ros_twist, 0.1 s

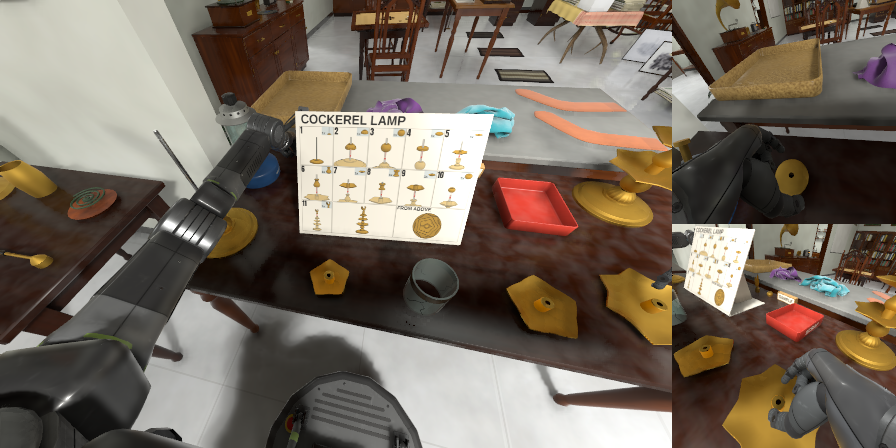R 449 -565 57, -21 46 -87, 91 42 0, 25, tips 15 19 124, 15 74 126, 6 44 74, -10 40 66, -22 39 60. L 787 278 42, 20 -35 -91, -87 -49 0, 44, tips 15 -6 125, 15 -88 126, 6 -44 74, -10 -40 66, -22 -39 60. Base. Camera 170 16 498, 60 16 -78, 21 -98 -4

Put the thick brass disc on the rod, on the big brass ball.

right_twist: {linear: {x: 0.005, y: 0.008, z: 0.005}, angular: {x: 0.00, y: 0.00, z: 0.00}}
right_gripper: {position: 0.025}
right_thumb: {thumb_x: 0.000, thumb_y: 0.000, thumb_z: 0.000}
right_index: {index_x: 0.000, index_y: 0.000, index_z: 0.000}
right_middle: {middle_x: 0.000, middle_y: 0.000, middle_z: 0.000}
right_ring: {ring_x: 0.000, ring_y: 0.000, ring_z: 0.000}
right_little: {little_x: 0.000, little_y: 0.000, little_z: 0.000}
left_twist: {linear: {x: 0.007, y: 0.010, z: -0.003}, angular: {x: 0.00, y: 0.00, z: 0.00}}
left_gripper: {position: 0.045}
left_thumb: {thumb_x: 0.000, thumb_y: 0.000, thumb_z: 0.000}
left_index: {index_x: 0.000, index_y: 0.000, index_z: 0.000}
left_middle: {middle_x: 0.000, middle_y: 0.000, middle_z: 0.000}
left_ring: {ring_x: 0.000, ring_y: 0.000, ring_z: 0.000}
left_little: {little_x: 0.000, little_y: 0.000, little_z: 0.000}
cmd_vel: {linear: {x: 0.000, y: 0.000}, angular: {z: 0.00}}
